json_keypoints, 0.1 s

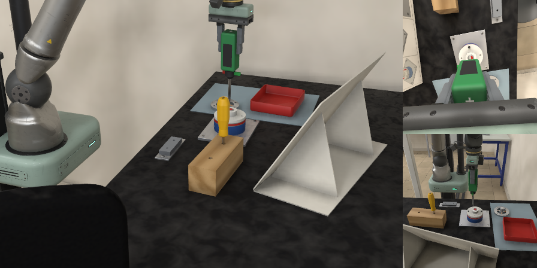R 508 270 982, 0 0 -100, -100 8 0, 42. Camera 929 -1154 1441, -30 85 -44, 94 33 0
{"arm": {"points": [507.6, 269.7, 1102.4, 538.5, 267.2, 982.4, 476.9, 272.3, 982.3]}}

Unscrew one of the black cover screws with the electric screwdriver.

{"arm": {"points": [507.5, 250.0, 1090.2, 533.2, 247.7, 970.1, 481.6, 251.9, 970.2]}}
